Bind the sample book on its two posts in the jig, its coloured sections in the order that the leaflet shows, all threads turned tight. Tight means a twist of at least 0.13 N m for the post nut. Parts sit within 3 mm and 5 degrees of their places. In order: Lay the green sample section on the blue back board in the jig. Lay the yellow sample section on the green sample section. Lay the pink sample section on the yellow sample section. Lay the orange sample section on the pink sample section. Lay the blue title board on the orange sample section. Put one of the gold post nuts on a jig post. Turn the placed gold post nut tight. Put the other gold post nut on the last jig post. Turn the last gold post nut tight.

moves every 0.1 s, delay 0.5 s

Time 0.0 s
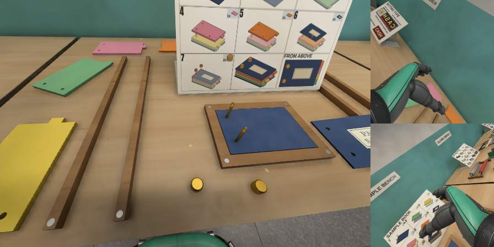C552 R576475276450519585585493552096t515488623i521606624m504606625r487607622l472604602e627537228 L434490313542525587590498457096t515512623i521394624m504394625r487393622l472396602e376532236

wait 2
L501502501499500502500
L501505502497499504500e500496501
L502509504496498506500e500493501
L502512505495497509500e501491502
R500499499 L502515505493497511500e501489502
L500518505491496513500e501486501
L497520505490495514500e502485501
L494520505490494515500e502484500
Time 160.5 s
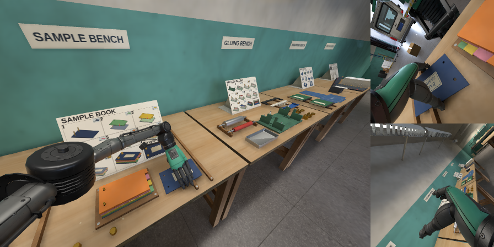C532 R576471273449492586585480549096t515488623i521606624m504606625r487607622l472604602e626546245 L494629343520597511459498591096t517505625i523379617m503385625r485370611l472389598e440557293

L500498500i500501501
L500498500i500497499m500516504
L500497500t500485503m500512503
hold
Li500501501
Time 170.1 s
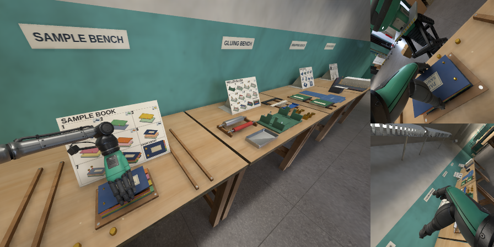C532 R576472273449492586585480549096t515488623i521606624m504606625r487607622l472604602e626546245 L440618323509599508455497589096t518504625i522381618m502384625r487384619l472389598e392545273

hold
hold
L500500500500500501500
L501501500499500502500
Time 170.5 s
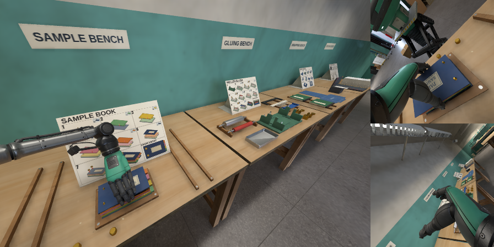C532 R576472273449492586585480549096t515488623i521606624m504606625r487607622l472604602e626546245 L440619323508599508455497589096t518504625i522381618m502384625r487384619l472389598e392545273

L501502500498500503500
L501502500498500503500
L500502500498500502500
L500501500499500502500
L500501500499500502500
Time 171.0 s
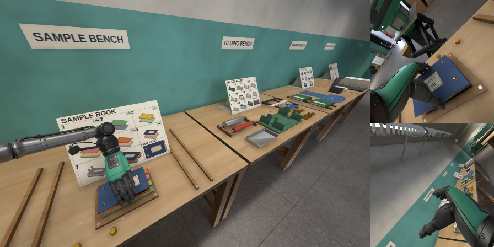C532 R576472273449492586585480549096t515488623i521606624m504606625r487607622l472604602e626546245 L440619323507599507455497589096t518504625i522381618m502384625r487384619l472389598e393544274

hold
hold
hold
Lt497511496i501497498m500492497r499493496
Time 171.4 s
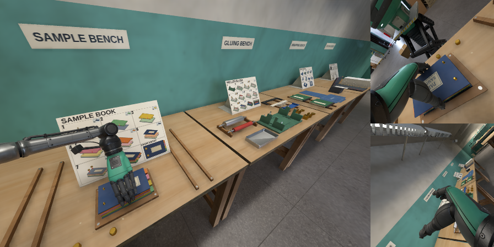C532 R576472273449492586585480549096t515488623i521606624m504606625r487607622l472604602e626546245 L440620323504600505455497589096t518504625i522381618m502384625r487384619l472389598e394545275

Lt496517494i502497498r498493496
Lt496518493r498493496
Lt498514494i501495497m501492496r499493496
Lt499506497i500494496m502492496r500494497
Lt499501500i500494496m502492496r500495497
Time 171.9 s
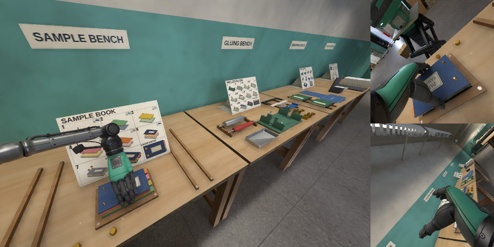C532 R576472273449492586585480549096t515488623i521606624m504606625r487607622l472604602e626546245 L440620323502600504455497589096t518504625i522381618m502384625r487384619l472389598e395545276

Lt499498501i500496497m501495497r500497498
Lt499499500m501496498
Lt500502499
hold
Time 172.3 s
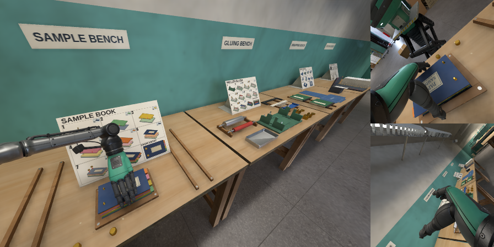C532 R576472273449492586585480549096t515488623i521606624m504606625r487607622l472604602e626546245 L440620323502600504455497589096t514521619i524378616m502375621r485376614l472389598e395545276

Lt501502500m500498499
Lt500501499
L500499500
L501492500
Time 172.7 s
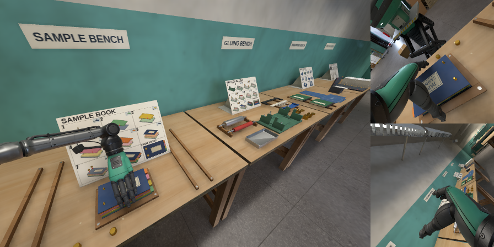C532 R576472273449492586585480549096t515488623i521606624m504606625r487607622l472604602e626546245 L440620323502600504455497589096t513522619i524372612m504367617r485370611l472389598e395545276

L501484499t501501500
L500477496502497500500t503501500
L500474493504493500500t502500500e485486485
L500479489507489500500t498500500
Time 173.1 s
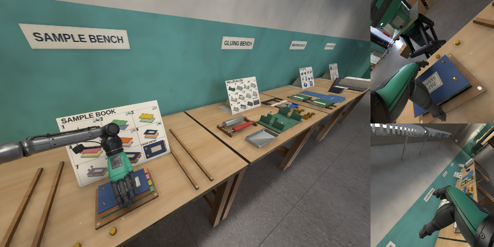C532 R576472273449492586585480549096t515488623i521606624m504606625r487607622l472604602e626546245 L440620323502600504455497589096t514521619i524371611m504364616r485370611l472389598e395545276

L500487485509487500500
L500491484510486499500t499500500
L500492484510486498500t500501499
L500493486509487498500
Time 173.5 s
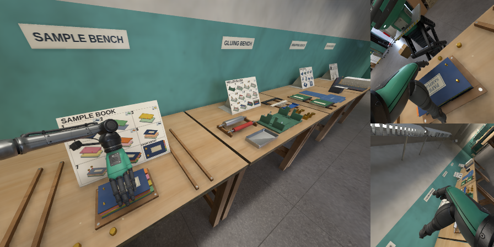C532 R576472273449492586585480549096t515488623i521606624m504606625r487607622l472604602e626546245 L440615322502600505454496588096t514524618i524371611m504364616r485370611l472389598e393543274

L501494488507489498500
L501496491505492498500t501501500
L500497493504494498500t503501500
L500498496503496499500t501500500
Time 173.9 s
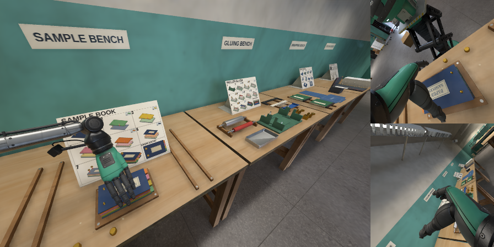C532 R576472273449492586585480549096t515488623i521606624m504606625r487607622l472604602e626546245 L440608318500598518439486578096t513523618i524371611m504364616r485370611l472389598e384539264

L500499498t498500500
L500499499
hold
hold
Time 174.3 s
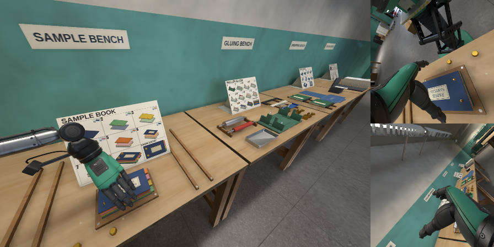C532 R576472273449492586585480549096t515488623i521606624m504606625r487607622l472604602e626547245 L440606313498596528427480565096t513525617i524371611m504364616r485370611l472389598e377539252

hold
Li499501501m500501501
Lt501498501i497506505m500522509r500509505l500502501
Lt502494503i494514509m500566503r501546510l501522510
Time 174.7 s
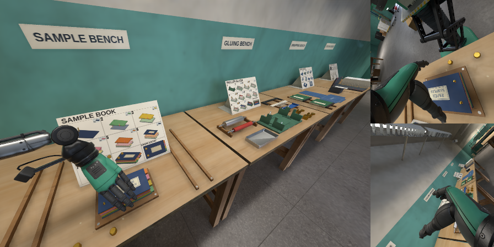C532 R576472273449492586585480549096t515488623i521606624m504606625r487607622l472604602e626546245 L440605312498595531424478562096t513523618i524371611m504364616r485370611l472389598e376539249

Lt502490504i493520510m501586473r504582486l505554503
Lt502490504i494517508m502567455r505576456l507567476
Lm502529459r504543447l505548453
Ll503519461
Lm501502493l500501483
Lm500500495l501500497
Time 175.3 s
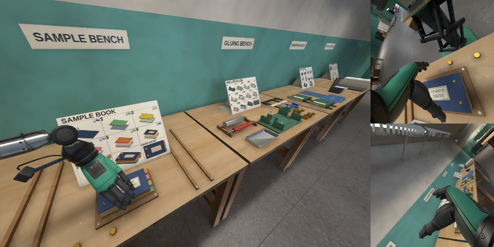C532 R576472273449492586585480549096t515488623i521606624m504606625r487607622l472604602e626546245 L440605312498595531424479562096t513522619i521377616m504390625r485384617l472395601e376539249

L500500499500498499500t500490501i500505501r500500499l500499496
L500501497499496499500t500485501i500511502
L500501494498494498500t500485498i500512501
L501502492496492497500t500488493i500508499
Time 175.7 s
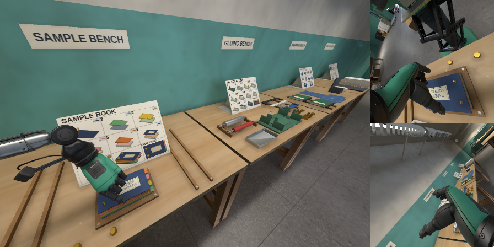C532 R576472273449492586585480549096t515488623i521606624m504606625r487607622l472604602e626546245 L440605312498595531424479562072t515512623i515395624m506456579r490460569l479462565e376539249

L501502489495490496500t500488486
L502503487495487496500t501490485i500506491
L502504486495485496500t501490489i500511484
L502504485494485496500t500495494i501511483
